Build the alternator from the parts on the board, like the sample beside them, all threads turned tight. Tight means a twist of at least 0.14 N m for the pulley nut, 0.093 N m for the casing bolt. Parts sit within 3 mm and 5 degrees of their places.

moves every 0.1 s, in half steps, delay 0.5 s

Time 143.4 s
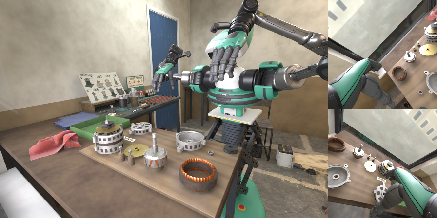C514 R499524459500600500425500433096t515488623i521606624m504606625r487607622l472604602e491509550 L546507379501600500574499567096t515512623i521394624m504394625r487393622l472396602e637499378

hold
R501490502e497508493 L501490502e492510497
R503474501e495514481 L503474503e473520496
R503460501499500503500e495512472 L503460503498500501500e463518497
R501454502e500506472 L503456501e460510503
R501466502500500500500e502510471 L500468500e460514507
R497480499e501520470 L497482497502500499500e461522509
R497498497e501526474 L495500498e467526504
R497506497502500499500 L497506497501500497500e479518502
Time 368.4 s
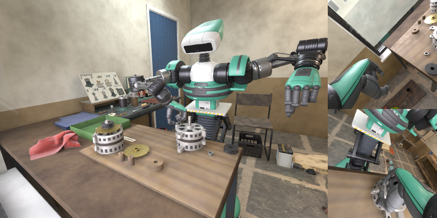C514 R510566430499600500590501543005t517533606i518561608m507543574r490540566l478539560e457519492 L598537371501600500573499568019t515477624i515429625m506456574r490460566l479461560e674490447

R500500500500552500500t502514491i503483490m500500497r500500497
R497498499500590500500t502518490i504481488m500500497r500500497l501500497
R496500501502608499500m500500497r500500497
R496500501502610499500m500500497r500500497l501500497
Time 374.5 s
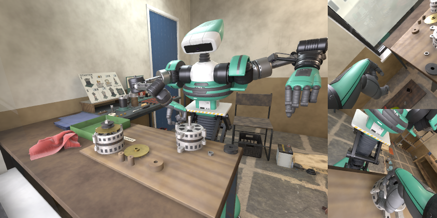C514 R511566430500600499590500543007t518531606i518563608m507544574r490540566l479539560e457521492 L598537371501600500573499568019t515477624i515429625m506456574r490460566l479461560e674490447

Rt500497500i500498499
Rt501504497i502492496m500500499r500501498l500501499
R500500500500520500500t502512492i503485491m500500497r500500497l500500497
R497500499501562502500t502518489i504480487r500500497
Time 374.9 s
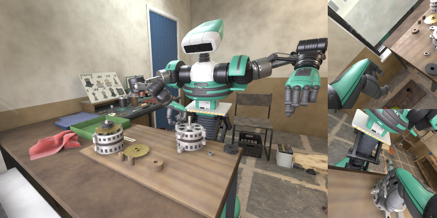C514 R511566430500600500590501543002t518534606i519560608m507544574r490540566l479539560e457521492 L597537371501600500573499568019t515477624i515429625m506456574r490460566l479461560e674490447

R496500500501596502500i504481487m500500497r500500497l501500497
R496500500500608500500m500500497r500500497
R496500500499610498500t501516490i504482488m500500497r500500497l501501498
R497500499499610498500t501515491i504483489m500500497r500500497l500500498
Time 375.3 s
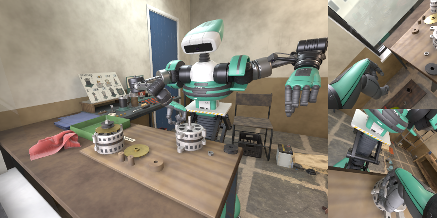C514 R511566431500600500591500542001t518535606i519559608m507544574r490540566l479539560e456521492 L598537371501600500573499568019t515477624i515429625m506456574r490460566l479461560e674490447

R498500501500612500500t501514492i503484490m500500497l500500498
R498500501500610500500t501513493i503485491m500500497r500501497l500500498
R499500503502610499500t501512493m500500497l500501498
R499500503502610499500t501511494i502486492m500500497
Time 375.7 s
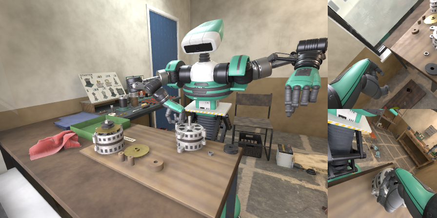C514 R510566431498600500599502487001t518536606i518558608m507544570r490540562l479539556e450521505 L598537371501600500573499568019t515477624i515429625m506456574r490460566l479461560e674490447

R499502503500610500500i502487492m500501498r499501499l500501499
R499502503500612500500t501510494l500501499
R498502501500612500500t500509495i502488493r500501499
R498502501503612501500r500501499l500501499
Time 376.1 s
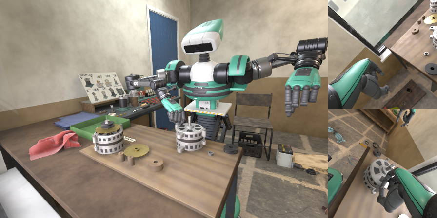C514 R510566430498600501561502421001t518536606i519558608m507544566r490540559l479540553e446518517 L598537371501600500573499568019t515477624i515429625m506456574r490460566l479461560e674490447

R496502501503612501500i502489494r500501499
R496502501503612501500t500509496i502490494
R499502503503592501500
R498502501503550501500t501508496i502491495r500501500
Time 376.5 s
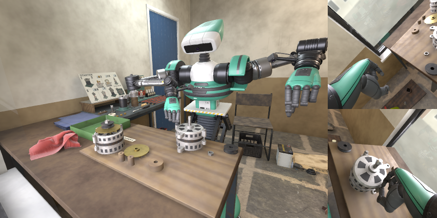C514 R510566431500600501488501401001t518535606i518558608m507545563r490541557l478541552e447520511 L598537371501600500573499568019t515477624i515429625m506456574r490460566l479461560e674490447

R498502501503516501500t501508496
hold
Ri501492495
Rt500504498i500495497e497478497
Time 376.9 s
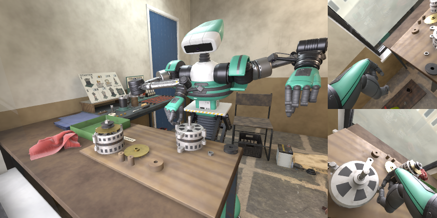C514 R510566431502600500421501439002t518534606i518557608m507545563r490542556l478542551e457525493 L598537371501600500573499568019t515477624i515429625m506456574r490460566l479461560e674490447

Rt500501500i500499500
Rt500499500i500501500
Rt500498500i500502500
Rt500497501i500503500
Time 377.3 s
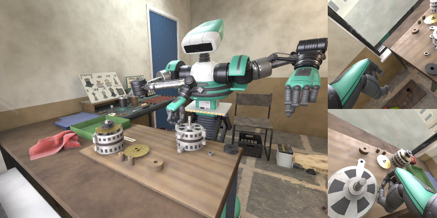C514 R510566431501600500409501458002t518534606i519557608m507545563r490543556l478542551e461524488 L598536371501600500573499568019t515477624i515429625m506456574r490460566l479461560e674490447

Rt500497500i500503500
Rt500496500i500503500
hold
Rt500501500i500503500m500499505r500498503l500498504
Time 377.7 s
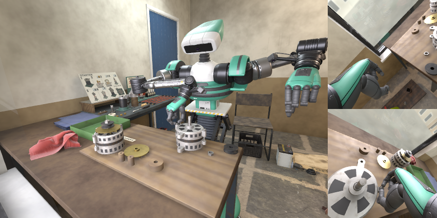C514 R510566431501600500409501458002t518534606i518557608m507545563r490543556l478542551e460521487 L598537371501600500573499568019t515477624i515429625m506456574r490460566l479461560e674490447

Rm500499506r500499503l500499503
R500498500500480500500m500500506r500498506l501498506e487482511
R500498500500440500500i499500499m499500506r500499504l501500503
R501498502500406500500m499499505l500500503e446466575
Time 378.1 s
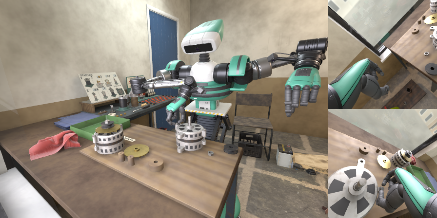C514 R510566431501600501409501458008t518530606i518561608m507545563r490543556l478542551e460521487 L597537371501600500573499568019t515477624i515429625m506456574r490460566l479461560e674490447

R501498502497390499500r500500502l500500502
R501498502497388499500t499500500m500500502r500500502
R500500500497388499500r500500502e460488595
R501498497497390499500r500500502l500500501
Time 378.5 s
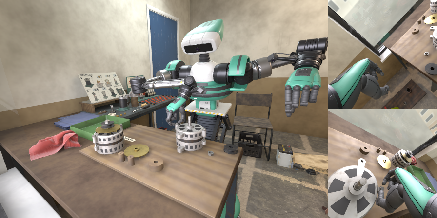C514 R510566431501600501411501454008t518530606i518563608m507544569r490541560l478540555e459520488 L597537371501600500573499568019t515477624i515429625m506456574r490460566l479461560e674490447

R501498497497394499500
R501496497497398497500
R499498498497400497500l501499501
R499498496499402498500
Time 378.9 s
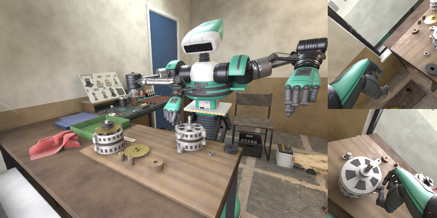C514 R509566431500600502463502407007t518531606i518563608m506543574r490541564l478540558e449516505 L597536371501600500573499568019t515477624i515429625m506456574r490460566l479461560e674490447

R500500496499400498500
R501500497499396498500
R502500499499392498500e523520437
R503498501497390499500
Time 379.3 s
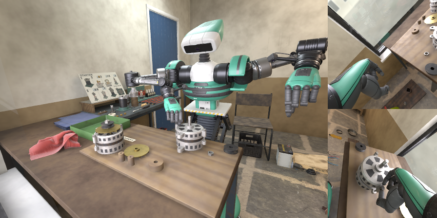C514 R510566431498600502537502407008t517531606i518564608m506543574r490541566l478540559e445514517 L597537371501600500573499568019t515477624i515429625m506456574r490460566l479461560e674490447

R502498499497390499500
R503502501500392500500e546504415
R502500499500424500500
R500498500501466502500
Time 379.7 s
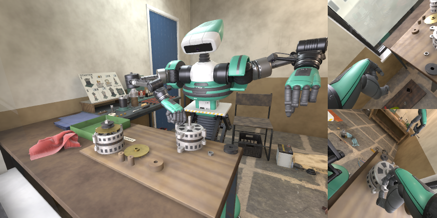C514 R510566430498600501589502454008t517531606i518564608m506543574r490541566l479539560e447517511 L597537371501600500573499568019t515477624i515429625m506456574r490460566l479461560e674490447

R499500503501492502500
hold
R498502501t500501500i500499500
Rt500505500i500495500
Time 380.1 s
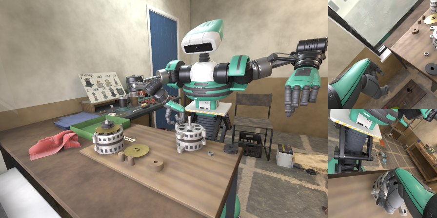C514 R510566431500600500596500529008t517531606i518564608m506543574r490541566l479539560e454520496 L597537371501600500573499568019t515477624i515429625m506456574r490460566l479461560e674490447

R499502498500502500500
Ri500495500
R500500500498502501500i500499500
Rt500501500
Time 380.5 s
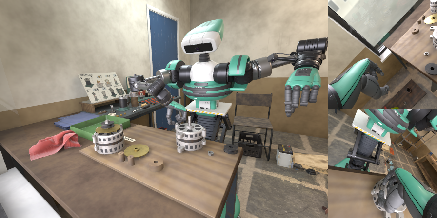C514 R511566431500600500590500544008t517531606i518564608m506543574r490541566l479539560e457519492 L597537371501600500573499568019t515477624i515429625m506456574r490460566l479461560e674490447

R500500500500504500500t501499499i501497498
R500500500500536500500t501507495i502489494m500500498r500500498l500501498
R498500501500576500500t502515491i503483490m500500497r500500497l501500497
R496500500500604500500t502518489i504481488m500500497l501500497
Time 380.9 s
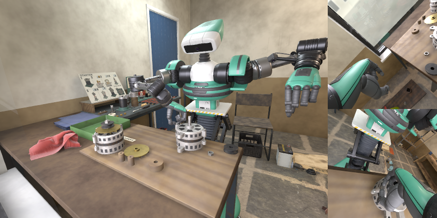C514 R511566430500600500590500543001t517535606i518560608m506543574r490541566l479539560e456519492 L598537371501600500573499568019t515477624i515429625m506456574r490460566l479461560e674490447

R496500501502610499500i504480488m500500497r500500497l501500497
R496500501502612499500i503481488m500500497r500500497
R496500501500612500500t502517489m500500497l500500498
R497500503500612500500t502516490i504483489m500500497r500500497l500500498
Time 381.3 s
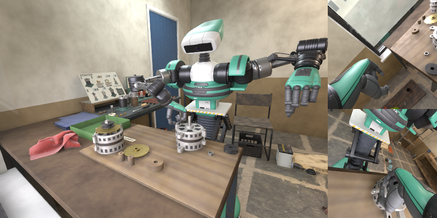C514 R511566430499600500594501534001t518535605i518559607m506543574r490541565l479539559e455519494 L598537371501600500573499568019t515477624i515429625m506456574r490460566l479461560e674490447

R500500504499610498500t502514491i503484490m500500497l500500498
R500500504499610498500t501513492i503485491m500500497r500501497l500501498
R500500504500610500500t501512493i503486492m500500497l500501498
R501502502502610499500m500501498r499501498
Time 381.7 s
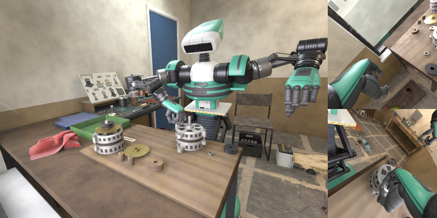C514 R510566430498600501592502461000t518536606i519558608m506543569r490541561l480539555e448519510 L598537371501600500573499568019t515477624i515429625m506456574r490460566l479461560e674490447

R501502502502612499500t501511494i503487493m500501498r499501499l500501499
R499502503501612502500m500501499
R498502501501612502500t501511494i502488493r500502499l500501499
R500502500501612502500t501510494
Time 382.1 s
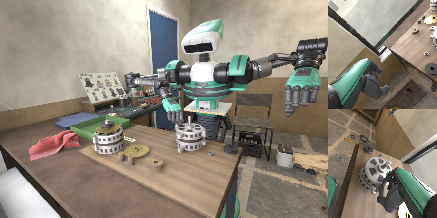C514 R509566430499600501538502408000t518536606i518558608m506544565r491541558l479540553e445516517 L597537371501600500573499568019t515477624i515429625m506456574r490460566l479461560e674490447

R498502501503610501500i502489494
R498500501501578502500t501510495i502490494
R497500499501536502500
hold
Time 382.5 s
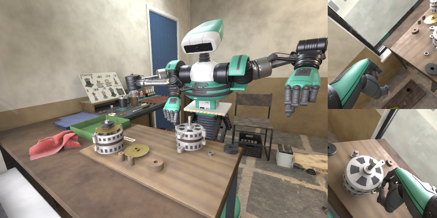C514 R509566431501600501462501408001t518535606i519558608m506545563r490542556l478541551e449519505 L597536371501600500573499568019t515477624i515429625m506456574r490460566l479461560e674490447

R497500499
R500500500500500500500
hold
hold
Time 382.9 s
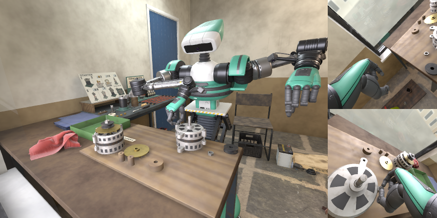C514 R510566431501600500411501454001t518534606i518557608m506545563r490543556l478542551e460525489 L598537371501600500573499568019t515477624i515429625m506456574r490460566l479461560e674490447

hold
Rt501509496i502491495
Rt500504498i501496498
Rt500499500i499500500
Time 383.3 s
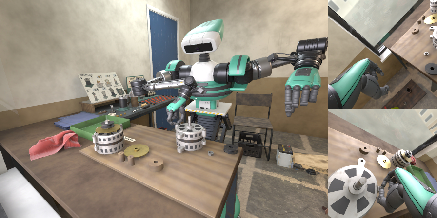C514 R510566431501600500410501457001t518534606i518557608m506545563r490543556l478542551e461524488 L598537371501600500573499568019t515477624i515429625m506456574r490460566l479461560e674490447

Ri500501500
Rt500498500i500502500
Rt500497500i500503500
Rt500496501i499504500
Rt500498500i499504500m500499502r500499502l500499501
Rm500499506r500498504l500499503
Rt500501500m500498507r500497505l501498506
Rm500499507r500499506
R500500500500472500500m500500505l500500502e481480518
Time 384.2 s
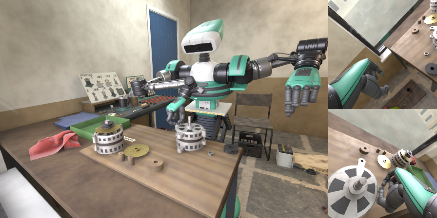C514 R510566431501600500410501457005t518532606i518559608m506545563r490543556l478542551e461524488 L597537371501600500573499568019t515477624i515429625m506456574r490460566l479461560e674490447

R499500498500430500500m500500502r500501503l500500502
R497498499500400500500m500501502r500500502e443466578
R498498501499390498500l501499502
R500498500497388499500r500499501l500500502e452478598
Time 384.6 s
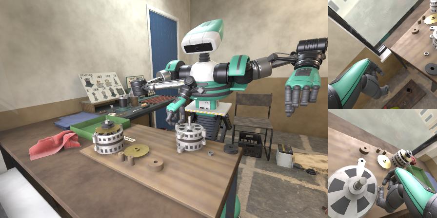C514 R510566431501600500410501457008t518530606i518563608m506543568r490541560l478540554e461524488 L597537371501600500573499568019t515477624i515429625m506456574r490460566l479461560e674490447

R502498499497388499500r500499501
R502498499497392499500l500500501
R502498499497396497500
R501498497497400497500
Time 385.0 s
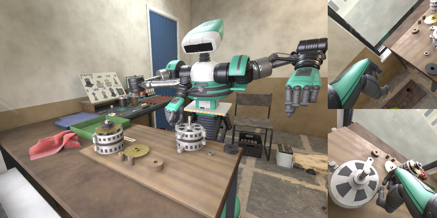C514 R510567431500600502434501425007t518531606i518563608m506543573r490541564l478539558e454520496 L598537371501600500573499568019t515477624i515429625m506456574r490460566l479461560e674490447

R499498496499402498500
R499498496499402498500
R501498497499400498500
R502500499499396498500
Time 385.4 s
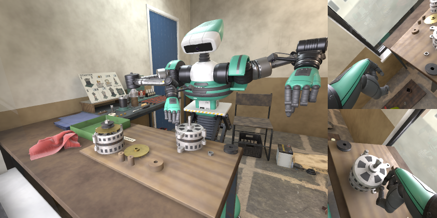C514 R510567431499600502506502400008t518531606i518563608m506543574r490540566l478539560e446516514 L597536371501600500573499568019t515477624i515429625m506456574r490460566l479461560e674490447

R502500499497392499500e525516432
R502500499497390499500
R502500499500388500500
R503500501500396500500e545502418
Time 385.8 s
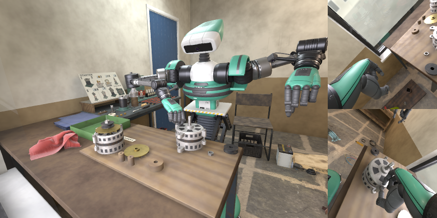C514 R510566430498600501569502428008t518531606i518563608m506543574r490540566l478539560e446516516 L597537371501600500573499568019t515477624i515429625m506456574r490460566l479461560e674490447

R501500502500432500500
hold
hold
hold
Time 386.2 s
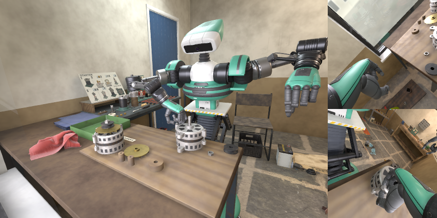C514 R510566430499600499600501495008t518531606i518563608m506543574r490540566l478539560e450520503 L597537371501600500573499568019t515477624i515429625m506456574r490460566l479461560e674490447

hold
hold
R503500497t500505500i501494500
hold
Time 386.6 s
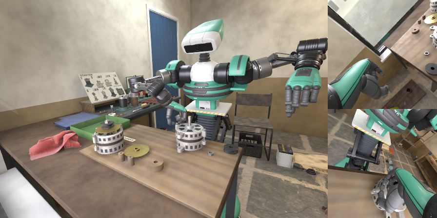C514 R510566430500600500590500543008t518531606i518563608m506543574r490540566l478539560e456520492 L598537371501600500573499568019t515477624i515429625m506456574r490460566l479461560e674490447

Ri501494499
Ri500499499
Rt500500498i501495497
Rt501508495i502488493m500500498r500501498l500501498
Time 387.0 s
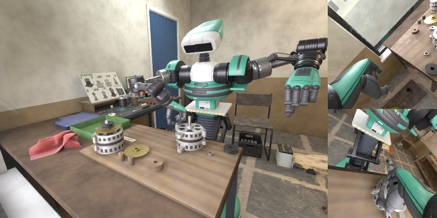C514 R510566431499600500590501543008t518531606i518563608m506543574r490540566l478539560e456520492 L597537371501600500573499568019t515477624i515429625m506456574r490460566l479461560e674490447

Rt502515491i504481488m500500497r500500497l501500497
Rt502517490i504480486m500500497r500500497l501501497
Rt503518490i505479486m500500497r500500497l501501497
Rt503518489m500500497r500500497
Rm500500497r500500497l500500498
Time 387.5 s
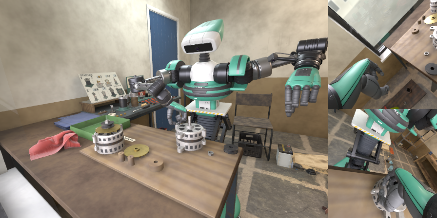C514 R511566430499600500590501543002t518535606i518560609m506544574r490540566l479539560e457520492 L598537371501600500573499568019t515477624i515429625m506456574r490460566l479461560e674490447

Ri505479485m500500497r500500497l500500498
hold
Rm500500497r500501498l500501498
hold
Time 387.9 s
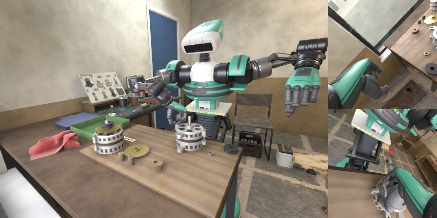C514 R511566430499600500590501543001t518536605i518559609m506544570r490540562l479540556e457520492 L598537371501600500573499568019t515477624i515429625m506456574r490460566l479461560e674490447

hold
Rm500501498r499501499l500501499
hold
hold
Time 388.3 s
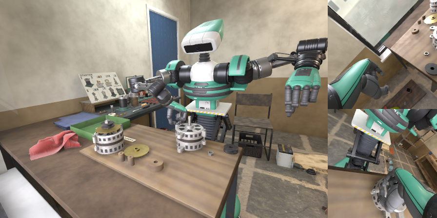C514 R511566430500600500590501543001t517536606i518559609m506544566r491540559l479540553e457520492 L598537371501600500573499568019t515477624i515429625m506456574r490460566l479461560e674490447

Rr500501499l500500499
hold
R497500499500504500500
R497500499500520500500
R499500498500538500500
R499500498500548500500
R499500498500550500500
R500500500500548500500e479492538
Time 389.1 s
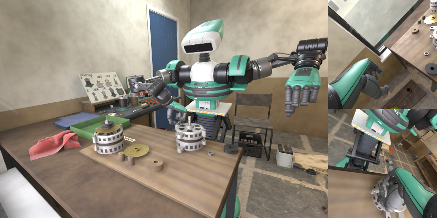C514 R511566430500600500590501543001t517536606i518559609m506545563r490542556l478542551e457520492 L598537371501600500573499568019t515477624i515429625m506456574r490460566l479461560e674490447

R500500500500548500500
R500500500500548500500
R500498500500550500500
R500498500500550500500
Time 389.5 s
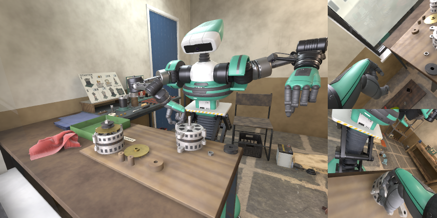C514 R511566430499600500598501518001t518536606i518559609m506545563r490542556l478542551e454521497 L597536371501600500573499568019t515477624i515429625m506456574r490460566l479461560e674490447

R501498502500548500500
R503498501500548500500e488484530
R503498501502548499500
R503498501502548499500
